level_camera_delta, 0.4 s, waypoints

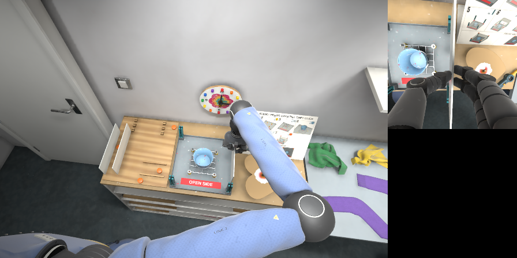R 209 1058 535, 9 99 7, 98 -8 -16, 0, tips 0 -11 176, 15 9 178, -15 10 177. Base. Camera 1312, 0 85 53, 100 0 0

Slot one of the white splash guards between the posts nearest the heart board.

R502511503502500499500t500526485i500478489m500480490 B500500500
